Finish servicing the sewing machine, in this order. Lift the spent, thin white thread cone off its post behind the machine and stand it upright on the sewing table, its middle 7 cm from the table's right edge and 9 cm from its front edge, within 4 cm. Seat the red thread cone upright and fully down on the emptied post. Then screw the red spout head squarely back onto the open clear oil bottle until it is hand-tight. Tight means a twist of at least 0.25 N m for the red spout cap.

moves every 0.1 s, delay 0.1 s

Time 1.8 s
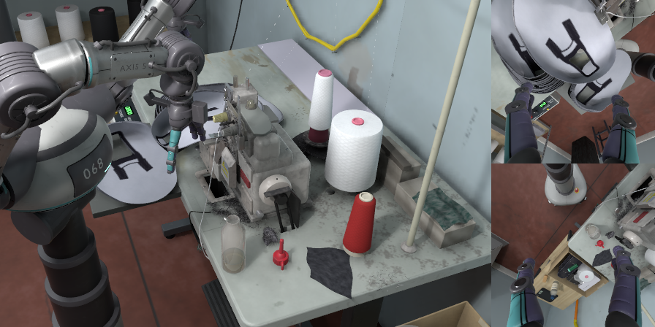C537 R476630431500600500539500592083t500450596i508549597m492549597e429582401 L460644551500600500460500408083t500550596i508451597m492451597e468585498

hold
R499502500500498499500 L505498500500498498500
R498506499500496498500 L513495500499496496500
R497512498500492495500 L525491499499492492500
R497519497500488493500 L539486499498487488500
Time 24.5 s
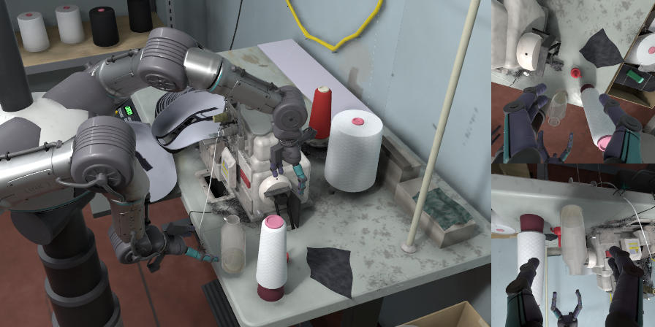C537 R480691435566556550440499580079t500455596i508545597m492545597e452612402 L521671452504600504559501419058t500535596i508466597m492466597e471601453

R503507502502498496500e504514491 L496557492497499503500e523526508
R502506502502499497500i500499500m500499500e503513491 L499554497498499502500e521532504
R502504501502499497500e502510491 L500546500499499501500
R501503501e501508491 L500533500499500501500
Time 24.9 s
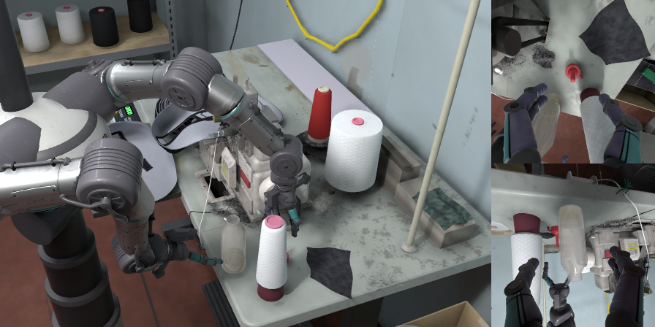C537 R481693436567551554438500578078t500455596i508544597m492544597e453618398 L520694450501600501560500420058t500535596i508466597m492466597e479613455

R501502501e501506493 L500519500
Re500502496 L500508500
hold
hold
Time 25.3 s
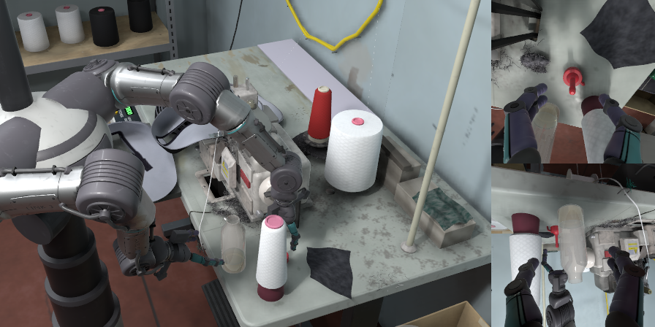C537 R481694436568550554438500578078t500455596i508544597m492544597e453619396 L520699450500600500559500420058t500535596i508466597m492466597e481617455

hold
R504503504t500501500i500499500m500499500e501506498 L499506501t500498500m500502500
R509507508t500502500i500498500m500498500e502512495 L499514501t500492500i500505500m500506500
R514510511t500504501i500497501m500497501e502517495 L500522500500499500500t500499500i500501500m500502500
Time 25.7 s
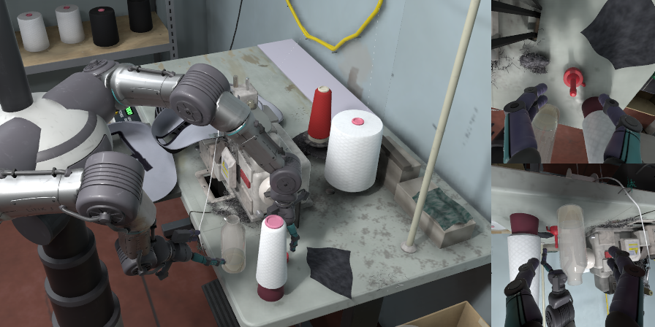C537 R483695438568550554438500578076t500456596i508543597m492543597e454622395 L520702450500600500559500419055t500533596i508467597m492468597e481619455

R517511514t500512502i500491502m500491502e502520498 L500526500t500497500i500504500m500504500
R518512515t500502500i500497500m500497500e502522501 L500522501t500499500i500503500
R517513515t500502500i500498500m500498500e502521502 L500516501
R514511513t500512500i500490500m500490500e500521501 L499513500t500495500i500505500m500506500
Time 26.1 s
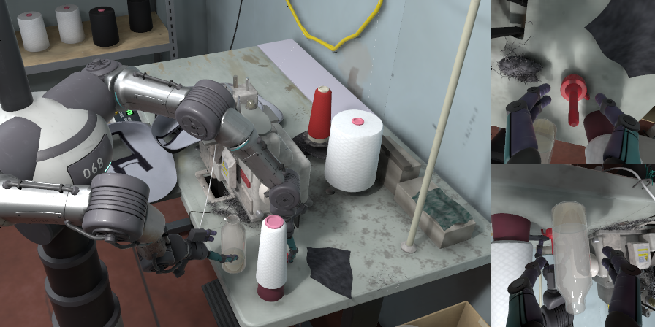C537 R490700444568550554438500578066t500461597i508538598m492538598e454630395 L520711450500600500560500420048t500530596i508471597m492471597e483627456

R511508509500499499500t500499499i500500499m500500499e499516497 L499511500t500486498i500512499m500513499
R506504504t500505500i500495500m500495500 L500506500t500499500i500501500m500500501
R502501502500500500500t500494499i500505499m500505499 Lt500503500i500497500m500496500
Rt500496499
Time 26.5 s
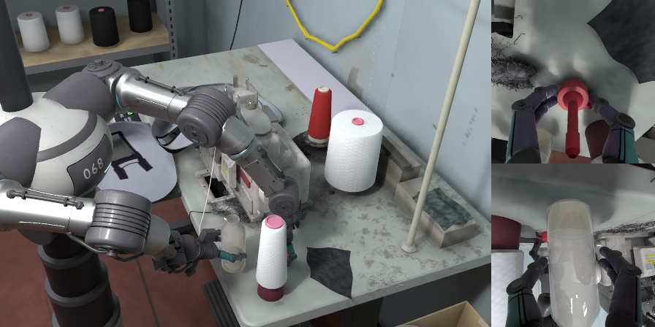C537 R494703447568550554437500578058t500465597i508534597m492534597e454635394 L520714450500600500560500420039t500526596i508475597m492475597e483630456

Rt500498499i500500499m500500499 Lt500497500i500503500m500503500
Rt500504500i500496500m500496500 Lm500505500
Rt500507500
Ri500495500m500495500 Lt500495500i500505500m500505500
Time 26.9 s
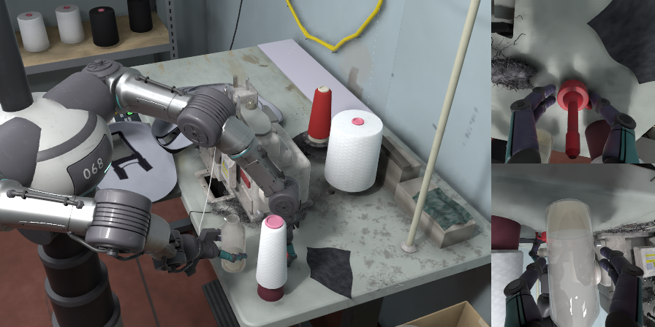C537 R494703447568550554437500578056t500466596i508534597m492534597e454635394 L520714450500600500560500420035t500523596i508477597m492477597e483630456

Rt500503500i500495500m500495500 Lt500495500i500505500m500505500
Lt500495500i500505500m500505500
Rt500501500i500495500m500495500 Lt500497500i500505500m500505500
Rt500502500i500495500m500495500 Lt500494499i500505499m500505499
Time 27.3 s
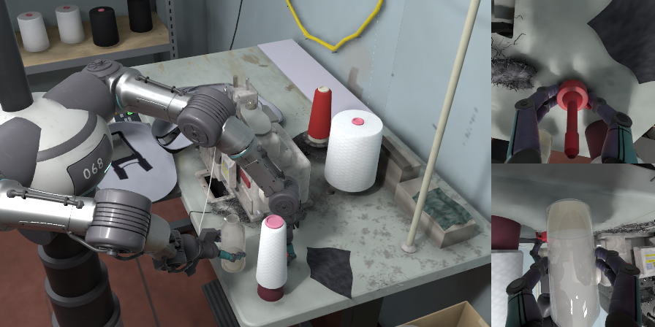C537 R494703447568550554437500578049t500468596i508529597m492529597e454635394 L520714450500600500560500420029t500521596i508480597m492480597e483630456

Rt500503500i500495500m500495500 Lt500481492i500514495m500514495
Rt500499500i500499500m500499500 Lt500471484i500522491m500522491
Rt500513499i500491499m500491499 Lt500469481i500524489m500524489
Rt500527494i500481496m500481496 Lt500470482i500525489m500525489
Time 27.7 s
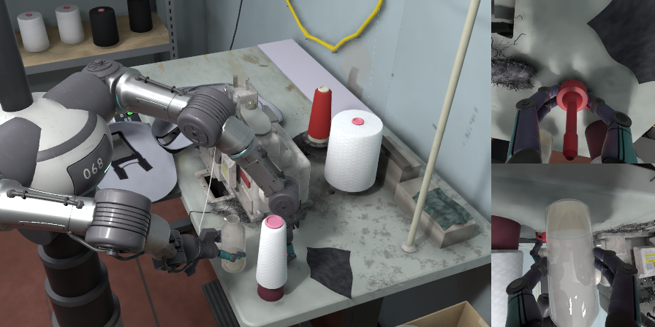C537 R493703447568550554437500578047t500468596i508527597m492527597e454635394 L520714450500600500560500420025t500518595i508482597m492482597e483630456

Rt500535487i500474492m500474492 Lt500471483
hold
Rt500534486i500472490m500472490
hold
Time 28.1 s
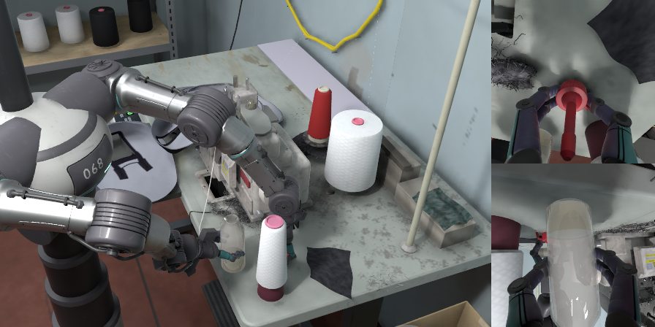C537 R494703447568550554437500578043t500472596i508526597m492526597e454635394 L520714450500600500560500420025t500518595i508482597m492482597e483630456

Rt500533487
L499498500
L500492500
L500483500
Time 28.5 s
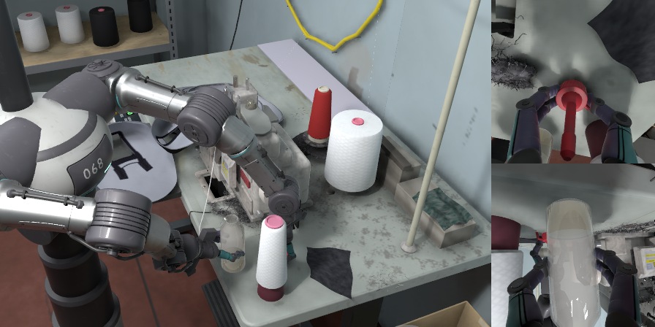C537 R494703447568550554437500578043t500472596i508526597m492526597e454635394 L520713450500600500560500420025t500518595i508482597m492482597e483628456

L500470500
L500458500499500500500
L499448500
L499443500
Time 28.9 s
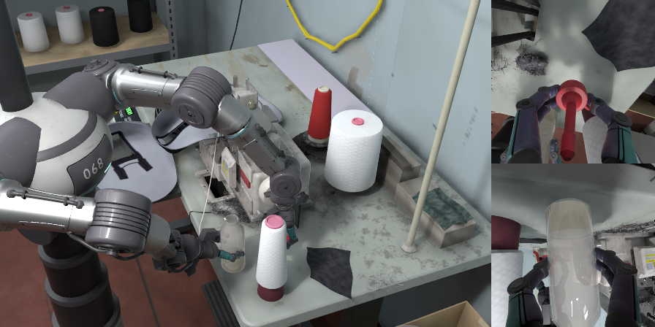C537 R494703447568550554437500578043t500472596i508526597m492526597e454635394 L520696450500600499560499420025t500518595i508482597m492482597e480614456

L497442500
L492444499
L477455497e475461504
L461470494e471461507
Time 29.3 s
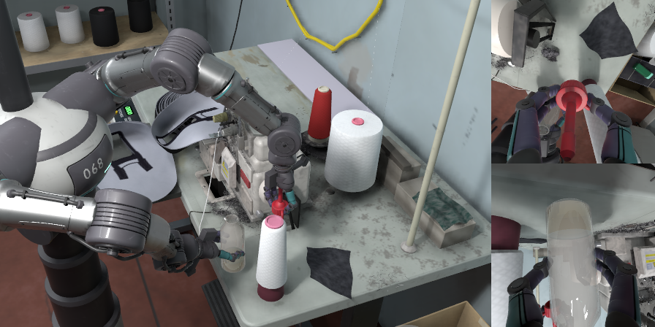C537 R494703447568550554437500578043t500472596i508526597m492526597e454635394 L515674450500600499560499420025t500518595i508482597m492482597e471597456

L453485493e471469504
L454496493e475478503
L465501494e483487502
R500500500 L477501496
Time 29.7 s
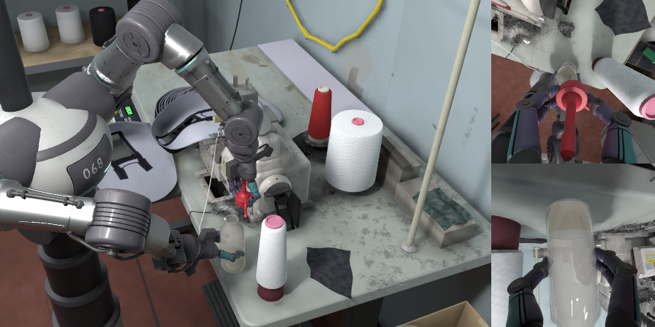C537 R493703447568550554437500578043t500472596i508526597m492526597e454635394 L497670447500600500560499420025t500518595i508482597m492482597e460587458

L489500499
L496500500
hold
hold
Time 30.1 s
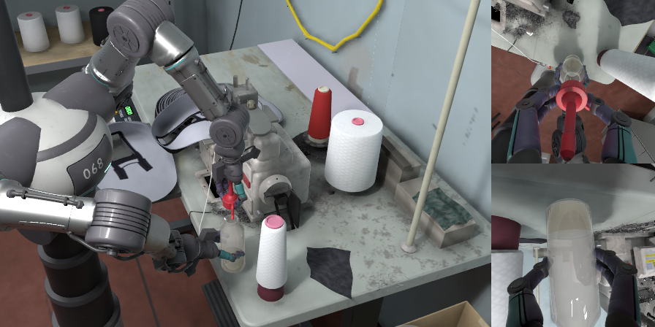C537 R494703447568550554437500578043t500472596i508526597m492526597e454635394 L494670446500600500560499420025t500518595i508482597m492482597e459586458

L499510499502501497500
L498519499505501494500
L497522499506500493500
L497520498505500493500e499511485
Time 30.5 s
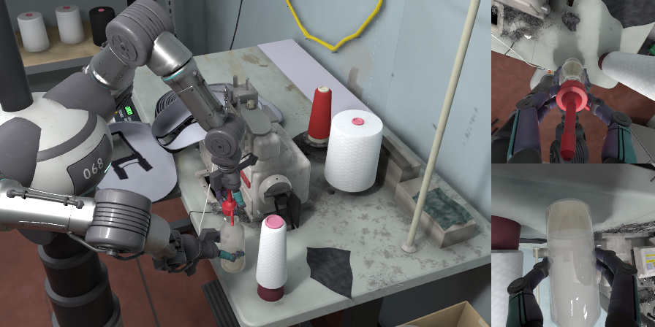C537 R494703446568550554437500578043t500472596i508526597m492526597e454635394 L493677446507600505559500420025t500518595i508482597m492482597e458590452

L498513498504500494500e500508490
L499506500e499504494
L500502501
L502501502
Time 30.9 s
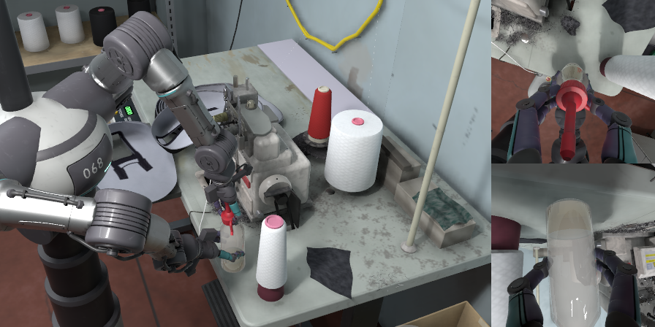C537 R493703447568550554437500578043t500472596i508526597m492526597e454635394 L493681446512599509559500420025t500518595i508482597m492482597e458592450

L503500502
L503500502499500502500
L502502501496500505500
L501503501494500507500
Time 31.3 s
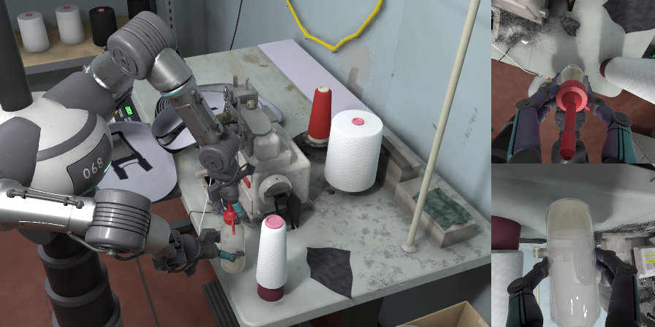C537 R493703446568550554437500578043t500472596i508526597m492526597e454635394 L494681446509599506559500420025t500518595i508482597m492482597e461592452

L500502500494500507500
L500500500496500506500
L499500500498500504500
hold
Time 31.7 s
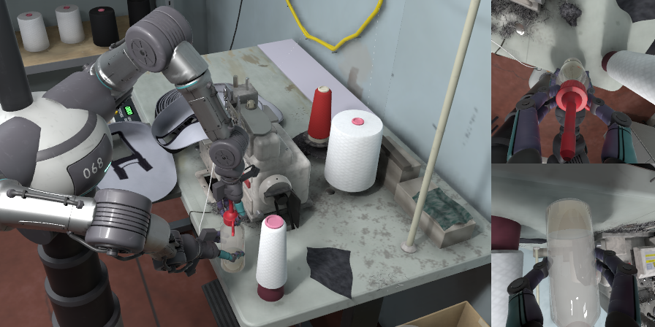C537 R493703446567550554437500578043t500472596i508526596m492526597e454635394 L494682446500600500559500420025t500518595i508482597m492482597e466592457

hold
L500499500
L500500500
L500503500
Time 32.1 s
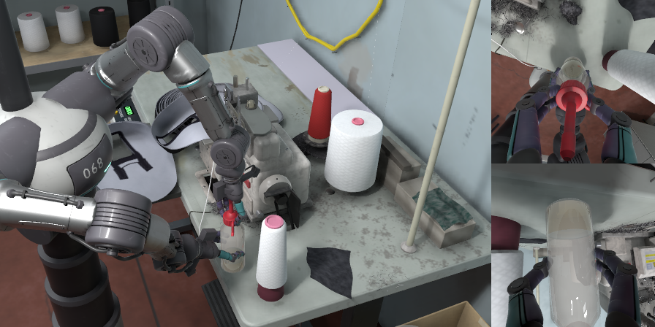C537 R493703447567550554437500578043t500471596i508526596m492526597e454635394 L494682446500600500559500420025t500518595i508482597m492482597e466592457

L500505500500502500500
L500503500500511500500
L500501500499522500500
L499501500499537500500
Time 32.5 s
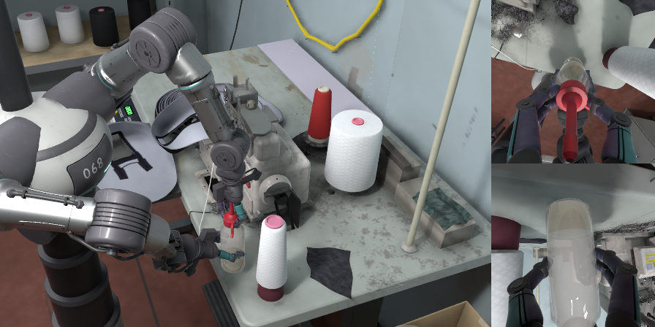C537 R494703446568550554437500578043t500471596i508526597m492526597e454635394 L494683446500600500546500411025t500518595i508482597m492482597e467593458

L499501500500549500500
L499501500500555500500
L499501500500556500500t500471484i500526488m500526488
L499501500499556500500e510502516
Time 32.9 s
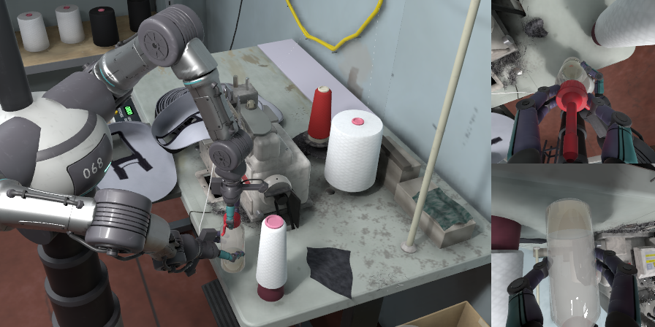C537 R494703447568550554437500578043t500471596i508526596m492526597e454635394 L494683446500600500472500404025t500518595i508482597m492482597e470592462

L499501500499556500500
L499501500500555500500
L498501500500556500500
L499501500499556501500
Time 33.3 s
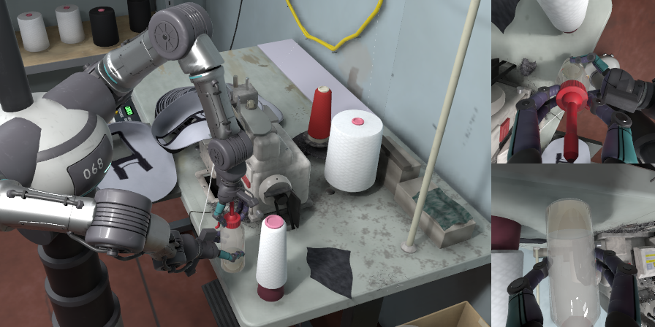C537 R493703446568550554437500578043t500471596i508526596m492526597e454635394 L494683446500600500411500454025t500518595i508482596m492482596e474593468

L499501501500556501500e512506518
L499501501500556500500
L499501501500556500500
L499501500500556501500
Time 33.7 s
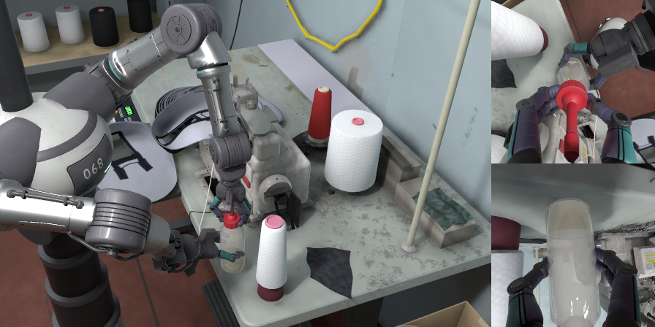C537 R493703446568550554437500578043t500471596i508526596m492526597e454635394 L494683447500600500406500533025t500518595i508482596m492482596e478595475

L499501500500556501500
L500501501500555500500
L500501501500555500500e510511517
L500501501500556501500
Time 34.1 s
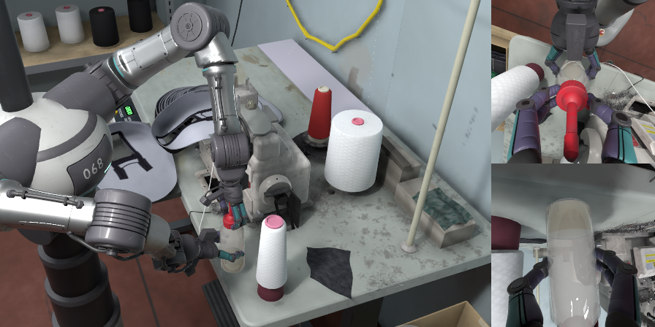C537 R493703446568550554437500578043t500471596i508526596m492526597e454635394 L494683447500600500459500591025t500518595i508482596m492482596e482599481

L500501501500555500500
L500501500500550500500
L500501500501543500500
L500501500501534500500
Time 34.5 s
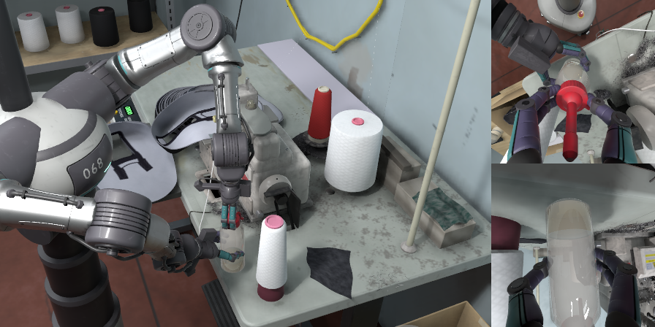C537 R493703446568550554437500578043t500471596i508526596m492526597e454635394 L494684447500600500530500595025t500518595i508482596m492482596e484602486

L500501500500527500500
L500501500500524500500e503506506
L500501500500523500500
L499501500501523500500
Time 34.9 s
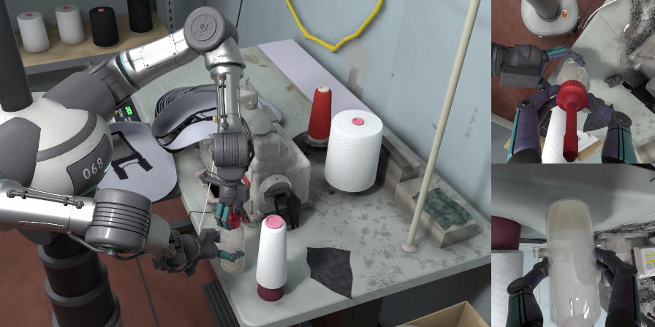C537 R493703446568550554438500578043t500471596i508526596m492526597e454635394 L494684447500600500563500578025t500518595i508482596m492482596e485604488

L499501500501523500500
L500501500500524500500
L500501501500522500500
L499501501500514500500
